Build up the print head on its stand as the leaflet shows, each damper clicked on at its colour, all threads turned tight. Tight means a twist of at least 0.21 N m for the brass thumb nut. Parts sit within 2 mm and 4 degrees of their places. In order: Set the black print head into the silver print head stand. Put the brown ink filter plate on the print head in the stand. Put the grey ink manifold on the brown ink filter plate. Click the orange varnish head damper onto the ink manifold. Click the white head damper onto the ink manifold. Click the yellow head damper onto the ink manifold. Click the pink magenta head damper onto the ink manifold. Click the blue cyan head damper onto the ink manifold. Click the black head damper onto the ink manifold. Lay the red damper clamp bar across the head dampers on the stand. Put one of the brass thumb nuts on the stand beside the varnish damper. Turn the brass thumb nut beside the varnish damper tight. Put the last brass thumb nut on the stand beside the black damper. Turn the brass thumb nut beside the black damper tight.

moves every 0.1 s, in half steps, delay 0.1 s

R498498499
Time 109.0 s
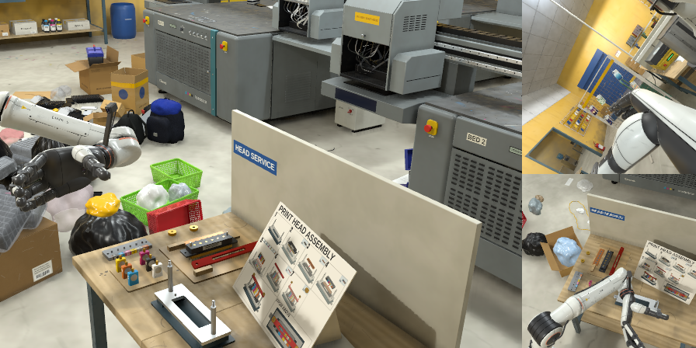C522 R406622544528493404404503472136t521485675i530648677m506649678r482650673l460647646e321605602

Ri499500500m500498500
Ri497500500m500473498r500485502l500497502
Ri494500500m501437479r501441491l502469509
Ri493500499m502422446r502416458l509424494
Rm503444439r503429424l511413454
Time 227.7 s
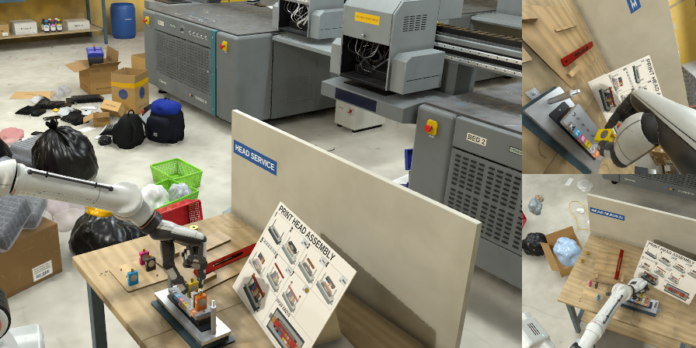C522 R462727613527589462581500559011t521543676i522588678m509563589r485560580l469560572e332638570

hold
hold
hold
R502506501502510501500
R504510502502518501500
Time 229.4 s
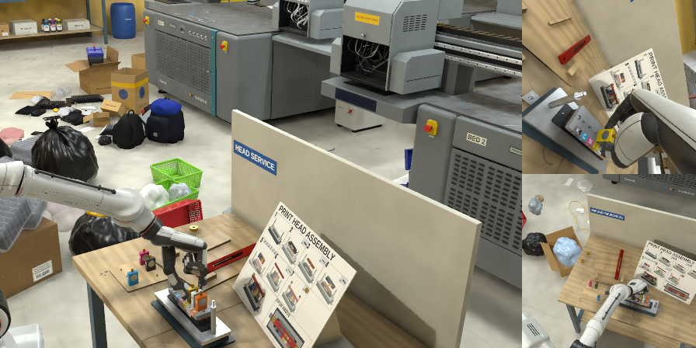C522 R462732613524589461585499552011t518543676i522587677m509563589r485560580l469560572e336638571

R497496496499488502500
R499492497
Rt502525492i504473490m500501500r500502499
hold
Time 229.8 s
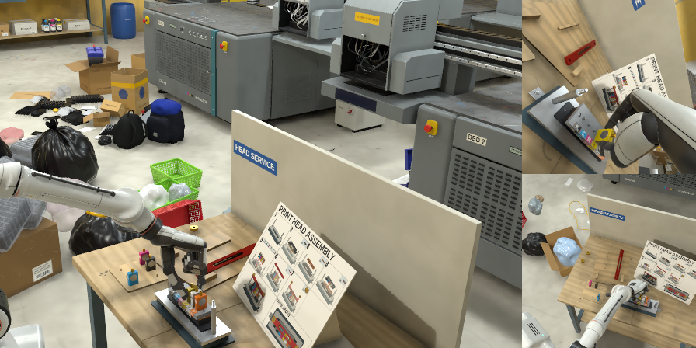C522 R462731613526589463581501559011t521543676i522587678m509563589r485560580l469560572e334638571

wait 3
Rt500513497i502486496
Rt501500500i500499500
Rt500499500i500501500
Rt500499500i500501500
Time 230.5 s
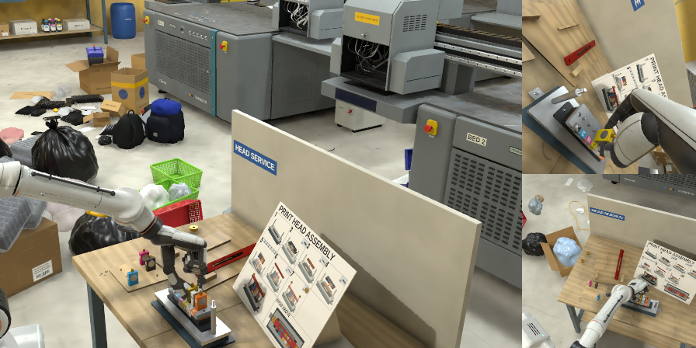C522 R462731613526589463581501559014t521541676i522588678m509564589r486561579l469560572e334638571

R498486499t500499500i500502500
R498472499t500498500i500502500
R497454501t500493500i500509500m500497504r500498505l501497503
R496440507t500494500i500508500m500499505l500498504
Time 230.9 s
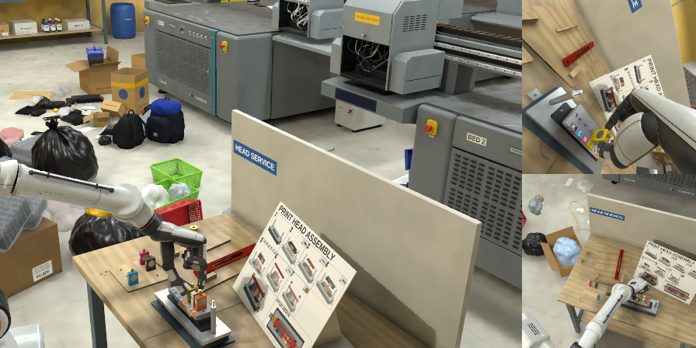C522 R462727613526589463581501559017t521539676i522591678m509564589r486561579l469560572e333638570

R483432527t500496500m500498511r500497510l501497508
R469432549m500501510r500499506l501499505
R457448568500500500500m500502506r500500505
R450468577m500500503r500500503l501500502
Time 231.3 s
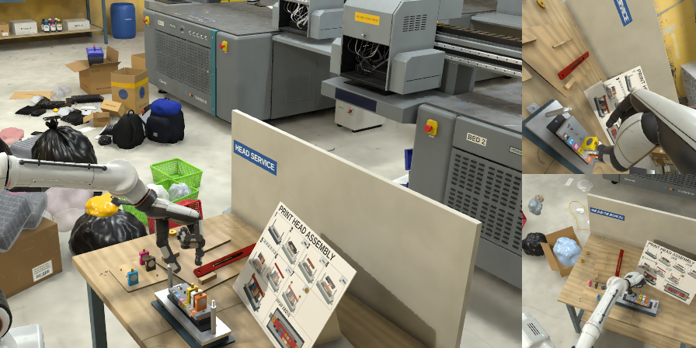C522 R457712621527589463581500559025t521534676i522599678m509562600r486558589l469556580e329639568

R446488585m499500503r500500503l500500502
R447500587r500500503l500500502
R445510586m500500503r500499502l500500503
R446516585
